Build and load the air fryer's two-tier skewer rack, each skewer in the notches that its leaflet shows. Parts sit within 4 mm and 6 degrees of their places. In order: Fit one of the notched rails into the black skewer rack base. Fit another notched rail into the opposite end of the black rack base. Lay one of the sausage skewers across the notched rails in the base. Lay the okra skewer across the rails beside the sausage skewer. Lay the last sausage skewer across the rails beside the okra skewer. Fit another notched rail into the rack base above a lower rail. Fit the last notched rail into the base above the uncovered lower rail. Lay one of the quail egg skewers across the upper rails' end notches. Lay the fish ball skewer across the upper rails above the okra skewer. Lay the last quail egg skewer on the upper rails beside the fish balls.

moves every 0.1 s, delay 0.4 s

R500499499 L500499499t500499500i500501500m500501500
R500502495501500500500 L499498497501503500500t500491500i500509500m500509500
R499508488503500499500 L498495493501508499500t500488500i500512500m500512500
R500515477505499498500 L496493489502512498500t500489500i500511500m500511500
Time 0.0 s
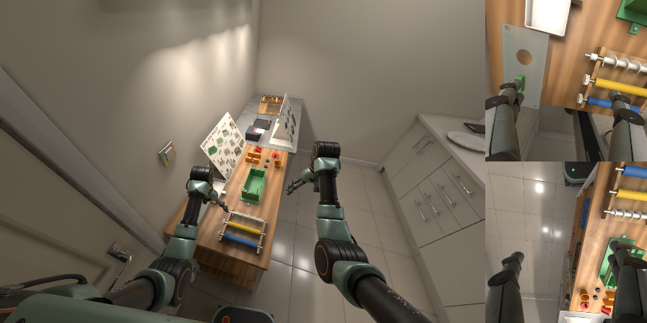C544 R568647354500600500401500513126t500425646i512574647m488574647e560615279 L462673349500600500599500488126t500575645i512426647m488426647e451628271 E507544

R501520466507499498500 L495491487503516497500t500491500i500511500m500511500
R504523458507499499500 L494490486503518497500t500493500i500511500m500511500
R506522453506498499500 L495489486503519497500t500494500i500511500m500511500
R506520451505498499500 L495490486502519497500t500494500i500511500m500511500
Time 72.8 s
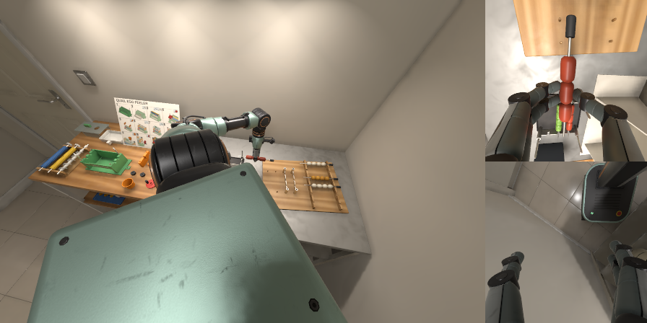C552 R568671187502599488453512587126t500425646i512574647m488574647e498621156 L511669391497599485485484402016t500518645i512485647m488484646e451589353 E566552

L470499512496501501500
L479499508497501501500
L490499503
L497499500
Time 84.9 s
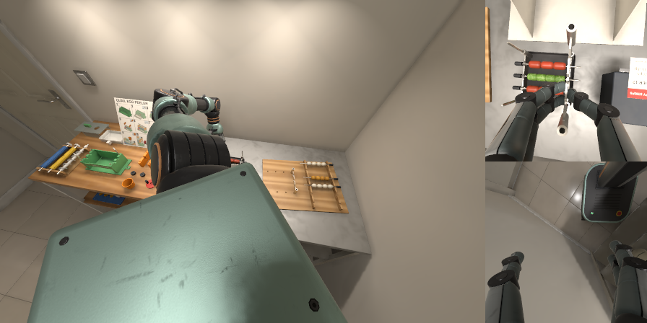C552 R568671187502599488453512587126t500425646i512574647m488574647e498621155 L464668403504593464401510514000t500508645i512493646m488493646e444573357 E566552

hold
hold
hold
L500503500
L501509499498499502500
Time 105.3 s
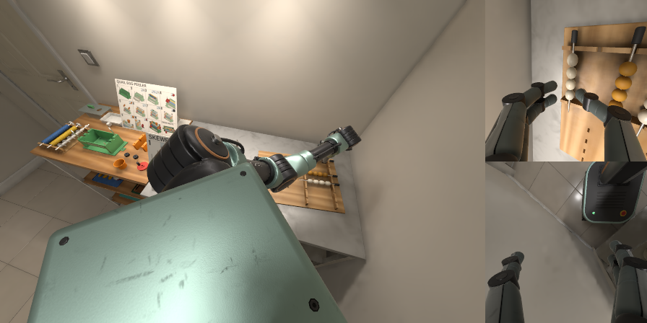C552 R568671187502599488453512587126t500425646i512574647m488574647e497621156 L600663386506590543486544411028t500523646i512478647m488478647e527607321 E566552

L500505506
L501512512
L502517512
L501521509t500495500i500504500m500504500
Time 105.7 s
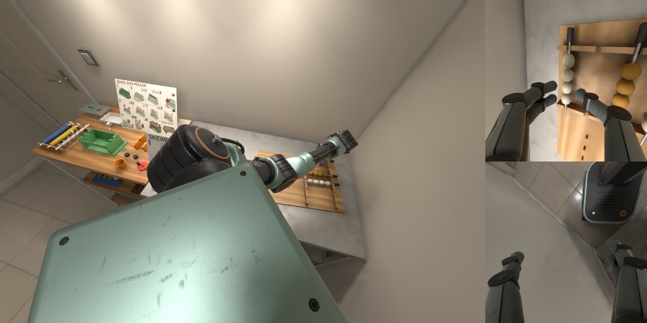C552 R568671187502599488453511587126t500425646i512574647m488574647e497621156 L600664386506590543486544411028t500523646i512478647m488478647e527607321 E566552

L499519504t500494500i500505500m500505500
L499513500i500505500m500505500
L499506499t500494500i500505500m500505500
Lt500494500i500505500m500505500
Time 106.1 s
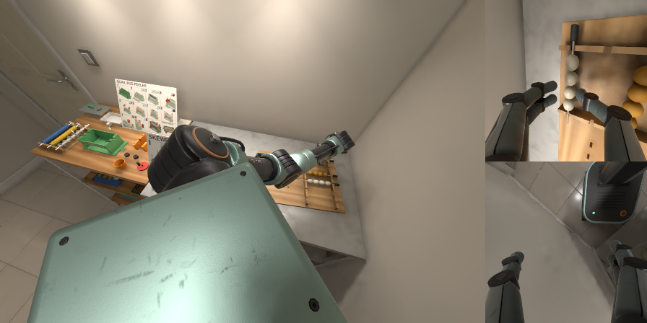C552 R568671187502599488453512587126t500425646i512574647m488574647e497621156 L600672391506590543486544411027t500522646i512479647m488479647e531601324 E566552

Lt500499500i500501500m500502500
Lt500496498i500504499m500503499
Lt500492496i500507497m500506497
Lt500488494i500509496m500508496
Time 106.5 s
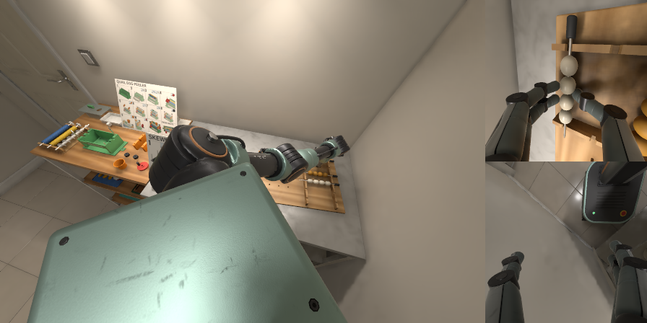C552 R568671187502599488453512587126t500425646i512574647m488574647e497621156 L600676391506590543486544411016t500516646i512483647m488484647e532599325 E566552

L499497499t500489495
L499489499t500489496i500509497m500509497
L499480499
L498468500
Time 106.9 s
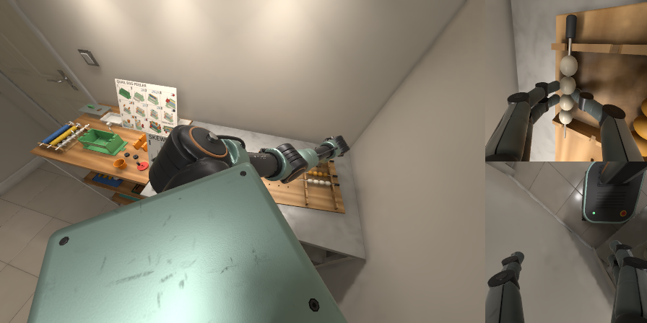C552 R568671187502599488453512587126t500425646i512574647m488574647e497621156 L600676391506590543486544411014t500515645i512484647m488484646e532599325 E566552

L497457501
L489454506498500500500
L480456513495500501500
L469464523492500502500
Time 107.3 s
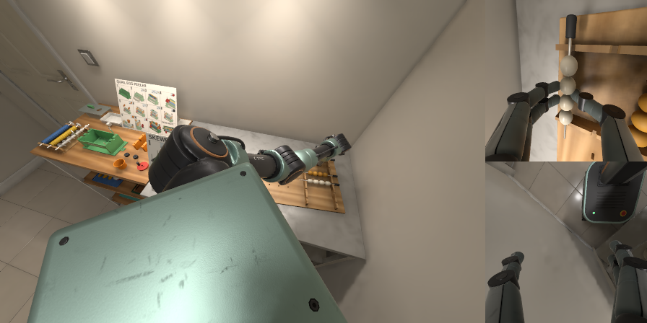C552 R568671187502599488453512587126t500425646i512574647m488574647e497621156 L600670391506590543486544411014t500515645i512484647m488485646e529603324 E566552

L461476529491501502500
L456484531490501502500
L452488529489501503500
L450491525488501503500
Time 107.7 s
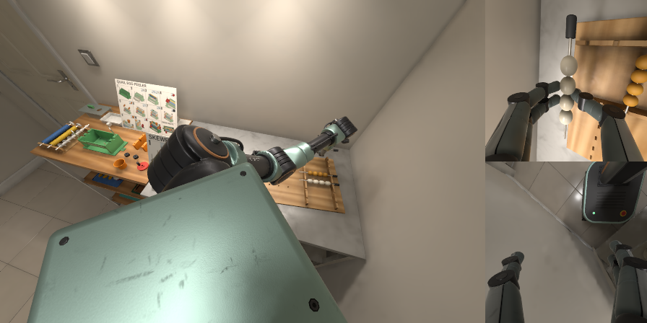C552 R568671187502599488453511587126t500425646i512574647m488574647e497621156 L594651395506592539486540409014t500515645i512485647m488485646e523604331 E566552

L449493520488501502500
L447494516488501502500
L445495512488501503500
L445497508487501503500
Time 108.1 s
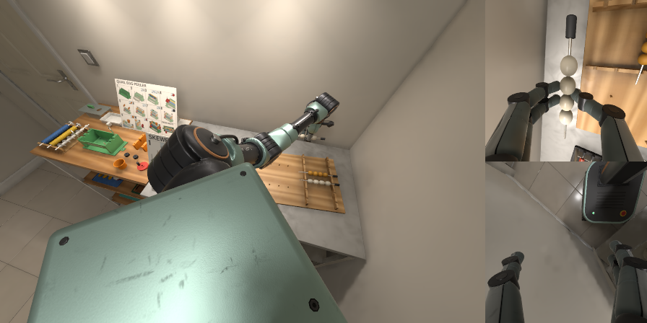C552 R568671187502599488453512587126t500425646i512574647m488574647e497621155 L572645408503598522483522404014t500515645i512484647m488485646e511599344 E566552

L446499504487501503500
L445499502487502503500
L445499501487502503500
L444500499487501503500
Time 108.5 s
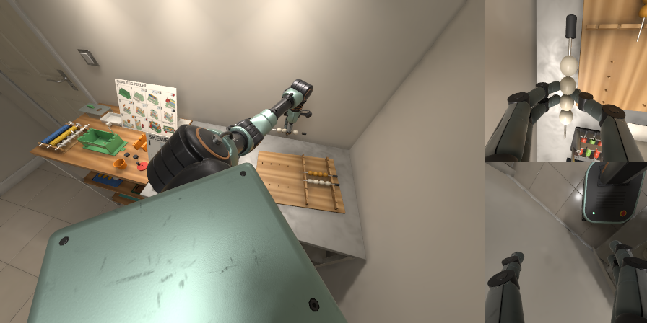C552 R568671187502599488453512587126t500425646i512574647m488574647e497621156 L549644414499600503481503402014t500515645i512484647m488485646e496595353 E566552

L446502496488501503500
L446502493488501503500
L447503489488501503500
L448505484488501503500
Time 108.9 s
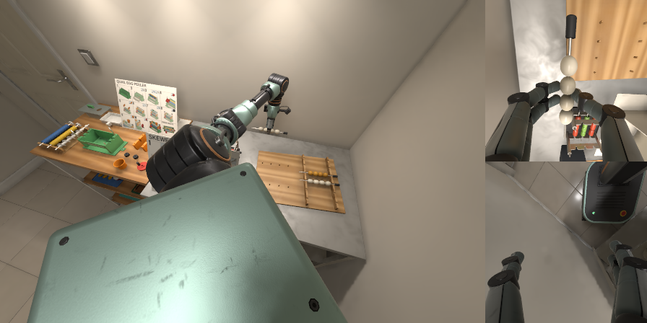C552 R568671187502599488453512587126t500425646i512574647m488574647e497621156 L528644414495599486479485403014t500515645i512484647m488485646e482590358 E566552

L450506480488501502500
L450507476489501502500
L453508474490501502500
L458508473490501502500
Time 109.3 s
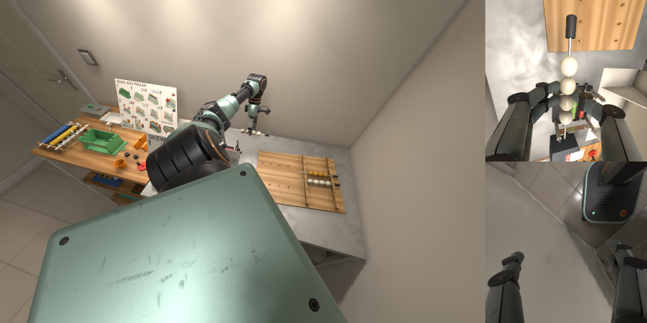C552 R568671187502599488453512587126t500425646i512574647m488574647e498621155 L504646411491594468478467408014t500515645i512484647m488485646e468586360 E566552

L464508475491501502500
L474505481494501502500
L483503487496500501500
L493500494498500500500
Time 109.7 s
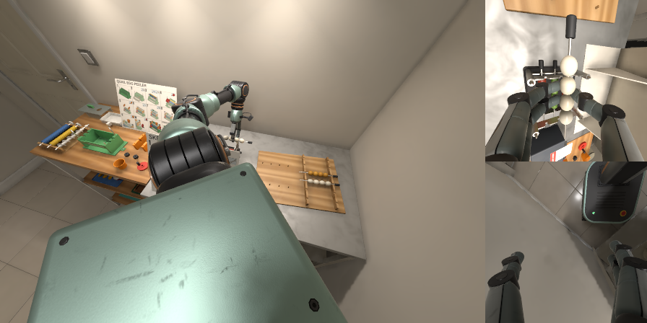C552 R568671187502599488453512587126t500425646i512574647m488574647e498621155 L483650400488588453478452415014t500515645i512484647m488485646e453578359 E566552

L498499497
hold
hold
hold
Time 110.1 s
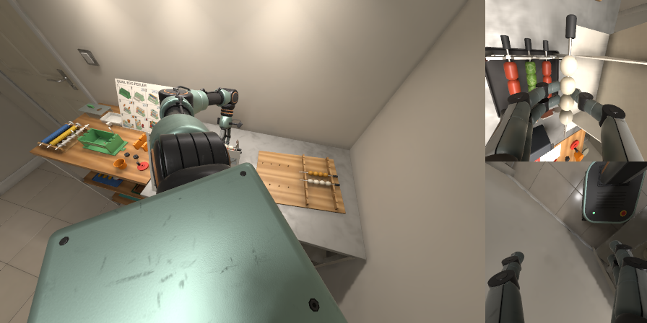C552 R568671187502599488453512587126t500425646i512574647m488574647e498621156 L473652393486583446478444420014t500515645i512484647m488485646e449573359 E566552

hold
hold
hold
L500499498
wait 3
L495506500500500499500
L491515501
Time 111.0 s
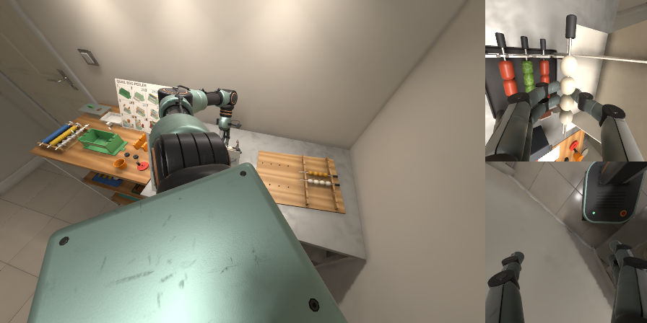C552 R568671187502599488453512587126t500425646i512574647m488574647e498621156 L473653393485583446478444420014t500515645i512484647m488485646e448573359 E566552

L490524501499499499500
L492528501
L496525499500500499500
L499516499
L500507499
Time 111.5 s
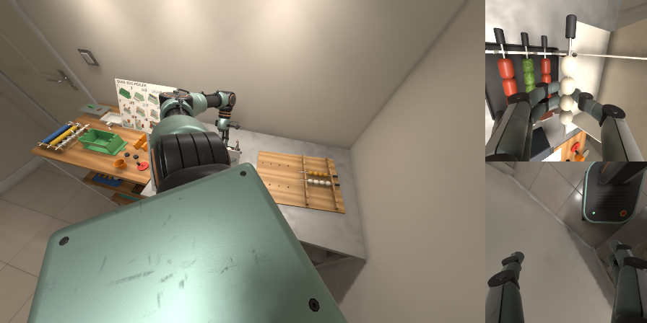C552 R568671187502599488453512587126t500425646i512574647m488574647e498621156 L471657393486583446478444420014t500515645i512484647m488485646e450580357 E566552

hold
hold
hold
Lt500492497i500507497m500506498
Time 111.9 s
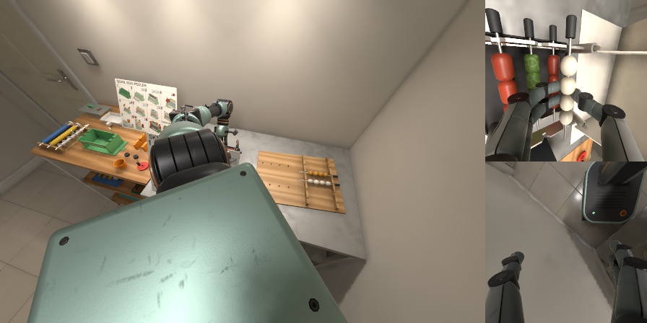C552 R568671187502599488453512587126t500425646i512574647m488574647e498621155 L469667393488583445477444420014t500515645i512484647m488485646e455588355 E566552

Lt500497499i500502499m500502499
Lt500501500i500499500m500499500
Lt500502500i500498500m500498500
Lt500503500i500497500m500497500
Lm500497500
